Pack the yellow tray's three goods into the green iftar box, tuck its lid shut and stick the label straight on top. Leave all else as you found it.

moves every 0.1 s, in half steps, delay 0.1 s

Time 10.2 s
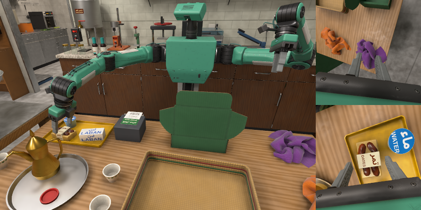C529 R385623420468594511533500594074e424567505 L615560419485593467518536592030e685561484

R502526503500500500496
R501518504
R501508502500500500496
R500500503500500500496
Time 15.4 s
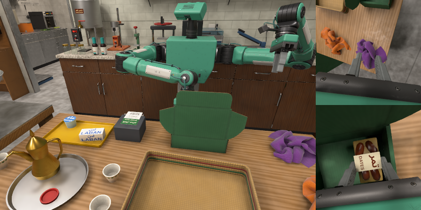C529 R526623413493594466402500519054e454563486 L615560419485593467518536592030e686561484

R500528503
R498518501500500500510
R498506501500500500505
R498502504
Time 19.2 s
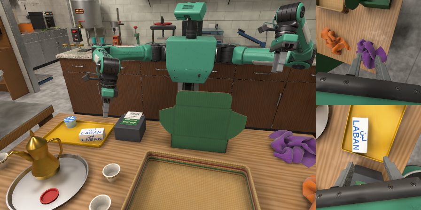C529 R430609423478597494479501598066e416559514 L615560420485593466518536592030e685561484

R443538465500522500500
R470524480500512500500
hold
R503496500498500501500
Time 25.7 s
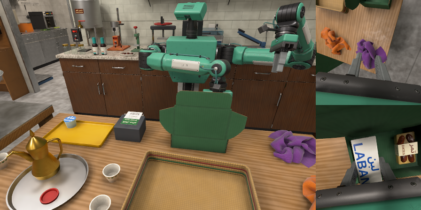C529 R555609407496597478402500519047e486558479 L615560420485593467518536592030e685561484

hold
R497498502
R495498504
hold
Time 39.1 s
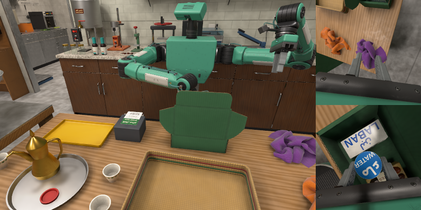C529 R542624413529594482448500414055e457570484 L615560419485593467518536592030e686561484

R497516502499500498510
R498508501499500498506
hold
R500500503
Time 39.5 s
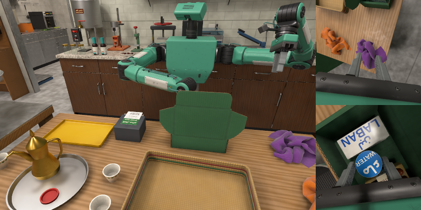C529 R542628413529594482448500414061e456573485 L615560419485593467518536592030e685561484

hold
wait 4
R497462502 L478508487504500499500
R498424504 L458518471509500498500e462492466
R497398502 L448522464510502497500e455478464
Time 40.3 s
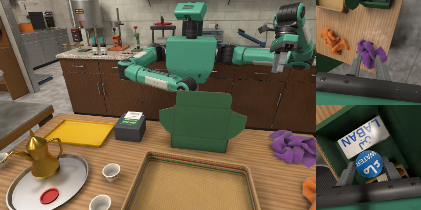C529 R542626413529594482448500414061e456572485 L614561418485593468518535592030e684561482

R493394508501498502500 L452518466510500497500e459480469
R481392522501494502500 L453518468510500497500e449486463
R465400534501488504500 L452520466512500499500
R450408540502484506500e467452523 L449520466512500499500
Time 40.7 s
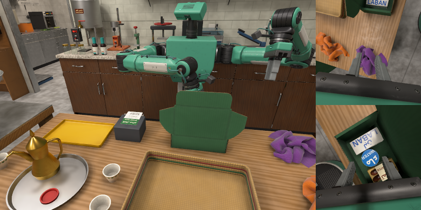C529 R541604415529594483450499413061e455561486 L604566410487596476519526595030e675557475

R443412543502484506496 L452520466509500498500
R435418547502484506500 L452522466509502498500
R429424541501484504496 L452520466510500497500
R418434527502484506500 L452520466510500497500
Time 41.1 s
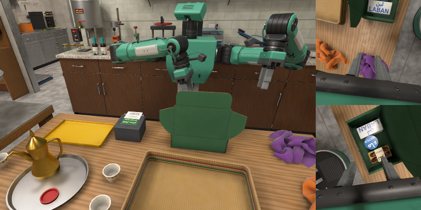C529 R529585423527595487460498408057e446551491 L594570402487598484520518596030e663557468

R409446506502484506496e470480523 L451520465509500498500
R415468471502484506500e492486509 L453520465509500498500
R426486435500486507496e522494489 L453520465510500497500
R445502411500486507500e553502467 L457520467509500498500
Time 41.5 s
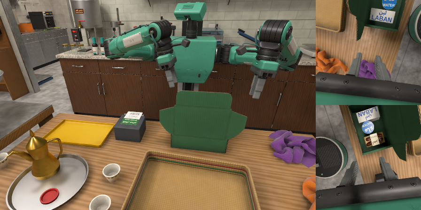C529 R509573422524597491473498404045e441547495 L582576394490599493520509598030e645556460

R460510405500486507496e571502461 L461518472507500500500
R474526419499488506500e571510459 L469512479506500498500
R484536439498490504496e559516468 L475510484506502498500
R490528467500494503500 L484504492
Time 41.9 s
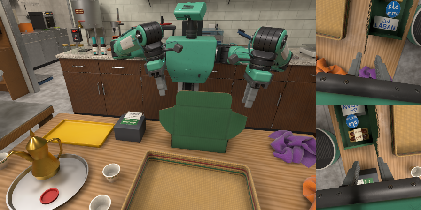C529 R501576405521598494481498402041e451547490 L575580388491600499520503598030e635555458

R497510490500498503496 L494500499500500500500
R501500502
R502498503498502501497
hold
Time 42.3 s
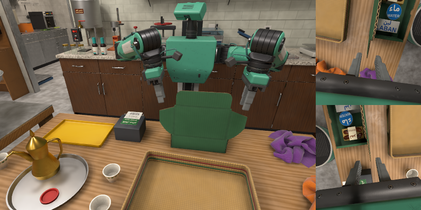C529 R500580401520598495484498401030e455548488 L573580386491600500520502598030e632555457

R500500503499500498500
hold
hold
hold
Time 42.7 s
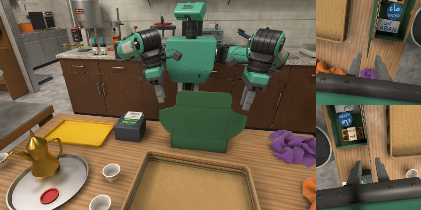C529 R500580401521598494484498401030e455548488 L573580386491600500520502598030e632555457

hold
R501498502 L500496503
R502498503 L499496506
R502498503 L499496506
hold
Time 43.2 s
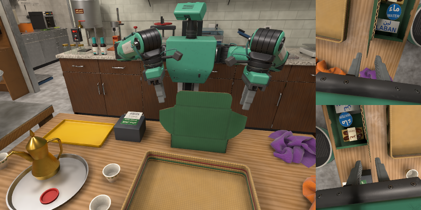C529 R500580401521598494484498401030e455548488 L573580387491600500520502598030e632555457

hold
hold
Re512522489
Re514536485
Re515538486
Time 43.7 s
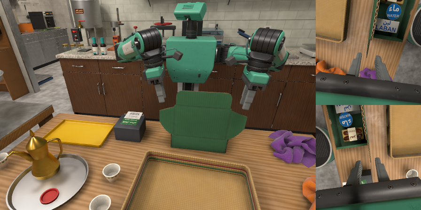C529 R500580401521598495484498401030e455550487 L573580387491600500520502598030e632555457

Re514532489
hold
hold
hold
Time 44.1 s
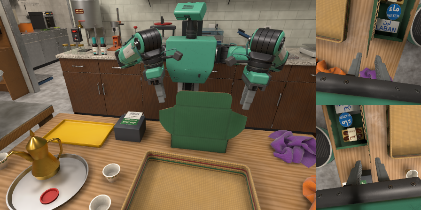C529 R500580401521598494484498401030e456556486 L573580387491600500520502598030e632555457

hold
R497534500 L502532503
R496566495498502501500 L505564504497498500500
R501570494 L506568501
R508546497500502500495 L500546503500498500495
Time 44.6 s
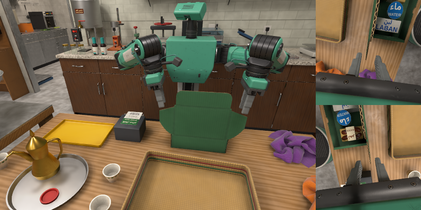C529 R500589400520598494483497401030e455562486 L574589387491600499520503598030e636561457

R507522502500500500500 L498522504
R501508504500500500495 L498506504500500500495
hold
R500498503500500500495 L500498503498500501495
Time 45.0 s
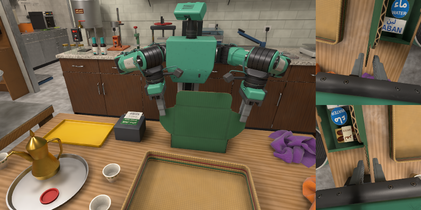C529 R501594400520598494483498402020e454564485 L574594387491600499519502598021e636562457

hold
R501498502500500500495 L500498503500500500495
hold
R500498503500500500497 L500498503500502500497
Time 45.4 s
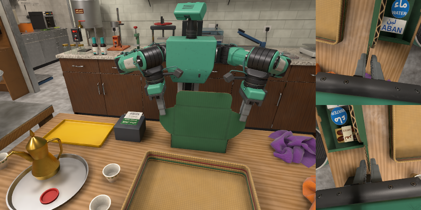C529 R501594399520598494483498402010e455564485 L574594387491600499519503598011e636563457

hold
R500498503500500500497 L500498503500500500497
hold
hold
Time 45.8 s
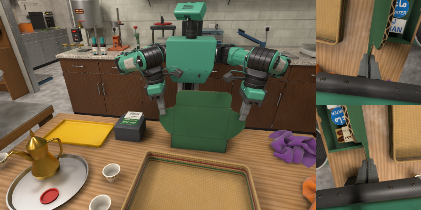C529 R501594399520598494483498401002e455564485 L574594387491600499519502598002e636563457

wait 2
R500498503498500501504 L497498502
hold
R500498503500500500500
hold
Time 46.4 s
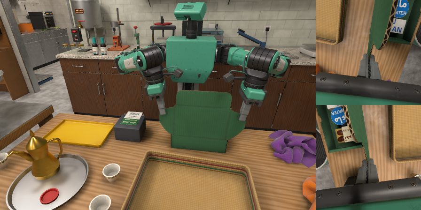C529 R501594399520598494483498401002e455564485 L574594387491600499519502598002e636563457

hold
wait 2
R501496504500510500500 L498498507500490500500
R502496509499520498500 L498496511500480500500
R502496513499530498500 L498496514500472500500
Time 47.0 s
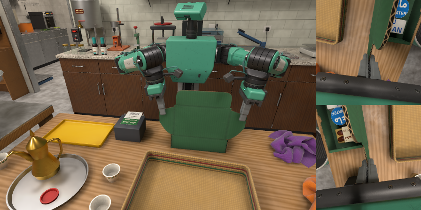C529 R501594400520598494481498402002e455564485 L574594387491600499517502599002e636563457

R504496515499536498500 L499496516501466502500
R505496514500538497500 L498496517501462502500
R507496512500538497500 L498498517501460502500
R507496512500538497500 L496498515500462500500
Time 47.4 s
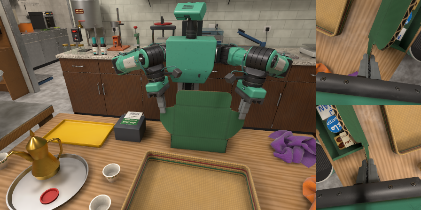C529 R502594402518598489457497410002e450566487 L574593389491600497493502600002e639563458

R507498512500540497500 L495498516500462500500
R508496511500540497500 L495498516501462502500
R508496511502538499500 L494496515501462502500
R508496511502538499500 L494496515501462502500
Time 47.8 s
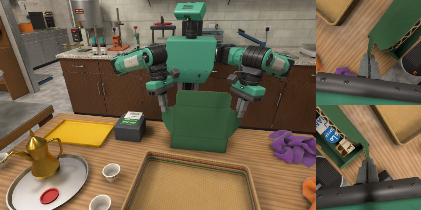C529 R503594404514598484431498428002e448567488 L573594392492600495462502593002e642564458

R509498508499538498500e500496500 L494496515501462502500
R509498508499538498500 L492498513501460502500
R509496508502538499500 L492496513500462500500
R509498508502540499500 L491496512500462500500
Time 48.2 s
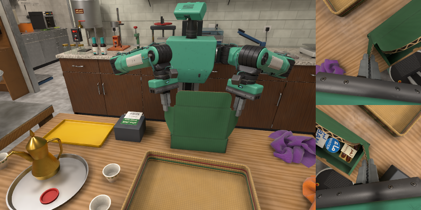C529 R505594405510598481416498446002e448566488 L571594394493600493441501580002e642564458

R509498508500540500500 L491498512501462502500
R510498507499538498500 L490498510501462502500
R509498506500538497500 L490496510500462500500
R510496503502540499500 L490496510500460500500
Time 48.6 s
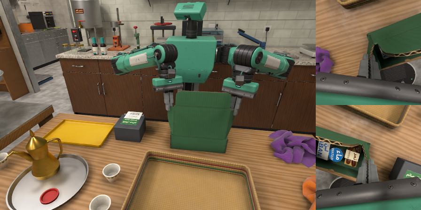C529 R508594406505598478404499472002e449566488 L569594396494600492421500561002e642564458

R510496503500540500500 L489496508501460502500
R510498503500540500500 L490496507500462503500
R508498504499538498500e515494494 L490498507498462501500
R507502510492534499504 L492500513491466504500
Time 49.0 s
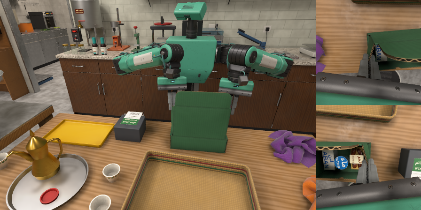C529 R511594406499598478400500504002e453565486 L567594398497600491406500534003e640564458

R508504517483530500500 L494502519484470505500
R507506520478528501500 L496504521479472506500
R507508520477526502500 L496508521478474507500
R504512522472516503500 L501512522473484508500
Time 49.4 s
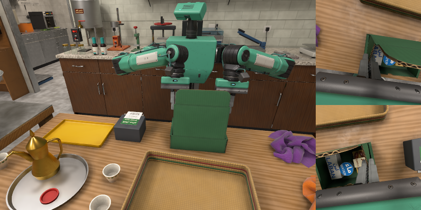C529 R513595409494595468402501522003e451566487 L565595401497598480401500515003e644565459

R501516524469506506500 L506516525469494509500
R501518527466502508500 L509518526466500508500
R501520527466500508500e469516516 L509522526465500507504
R499522526466500508500e470518517 L508524524465500507500e526516511
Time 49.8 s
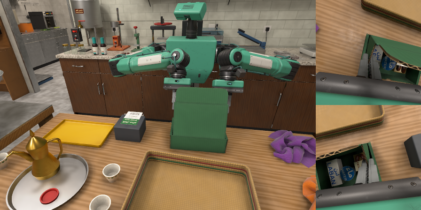C529 R514598413488585448404503527003e444570490 L565598405493591458401497510004e653569462

R498524524466500508500e486510508 L507526522465500507500e540528520
R498524521465502507500 L507526522465502507500
R499524518465500507500 L508528521465500507500
R498528517466500508500 L506530518465500507504
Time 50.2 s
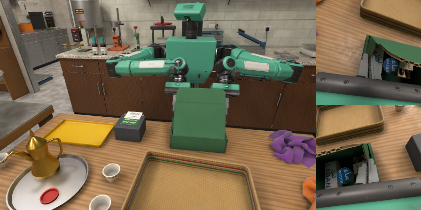C529 R515603418484568428403505526002e439573493 L566603410489576436401495512004e662574466

R496528515466502508500 L505530516468500507500
R497522512472502506500 L505526514474502505500
R497516510481502504500 L504520509480502503500
R496508505490502503500 L505512506
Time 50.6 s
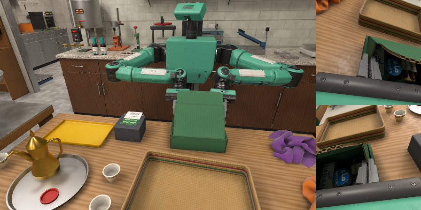C529 R516609421482547413403506523002e437580495 L567609413485557419401495514004e667583470

hold
L504504502
hold
R496500501500502500519
hold
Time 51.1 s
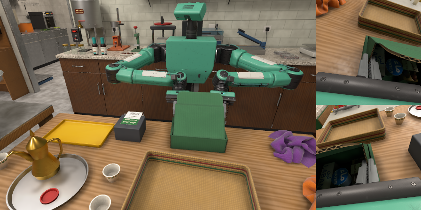C529 R516610422482544412403506523002e437581495 L567610413485554417401495515004e667583470

hold
R498498501 L501502502501500502504
R500496507
R507482532
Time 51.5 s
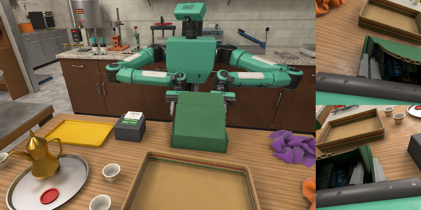C529 R515610422481544412403506523021e437581495 L567610413485554417401494514003e668584470

R513466560500496503500
R521454567498484514500e492470503
R525452559498472527500e486454505
R525458544497466532500e483446508
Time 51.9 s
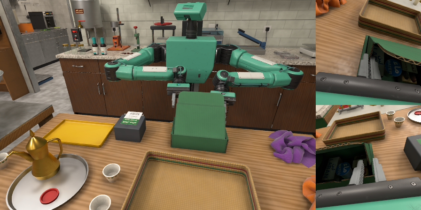C529 R519601434487541410401496512021e435575496 L567610413485554417401494514002e668583470

R523464528497462532500
R522466516497462532500
R520468513497462532500
R521472512497462532500
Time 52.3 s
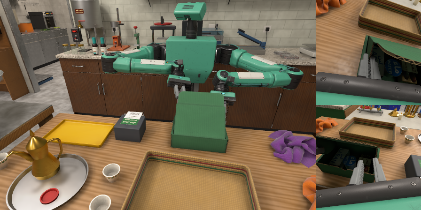C529 R523595438501538408404475489021e432567498 L567610413485554417401494514002e668584470

R520472510497460532500e480456523
R520474507497460532500e481448524
R519474506497462532503e482452523
R520478503497462532500e488458521
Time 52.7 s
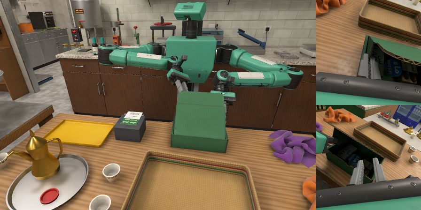C529 R528589440520539410423450461022e427555504 L567610413485554417401494514002e668584470

R520478497497462532505
R521480494497462532500
R521482494497460532503
R521482492497460532500
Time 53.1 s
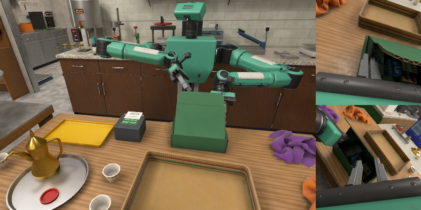C529 R532586439533544416447436445030e426548507 L567610413485554417401494514002e668584470

R520484487497462532503e512440513
R521488484497462532500e521432512
R518490484497464530500
R511492492499478518500
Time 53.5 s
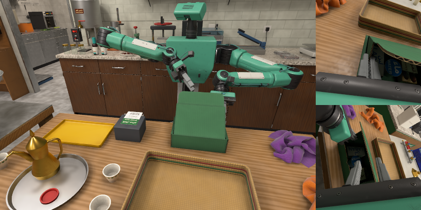C529 R537583435546553428485425435033e429532511 L567610413485554417401494514002e668584470

R503496498499492508500
hold
R500498503500500500500
hold
R503500500 L501500502502500499492
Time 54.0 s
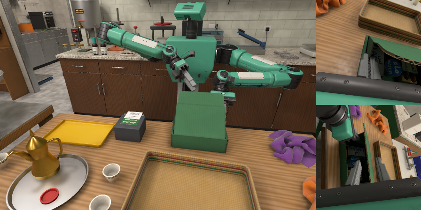C529 R537582435547554430490425435033e430530511 L567610413485554417401494514002e668584470

R518506494500504500500
R530512487500508500500
R530518480500508500500
R523518478
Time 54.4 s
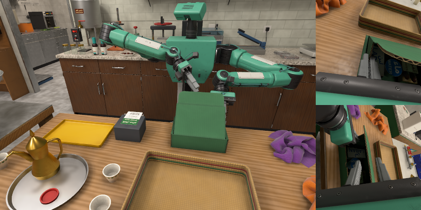C529 R542585432544554428487425436033e435531506 L567610413485554417401495515002e668583470

R516516478
R511512482497500500492
R507508490
R503502498500500500492 L500502503501500502520
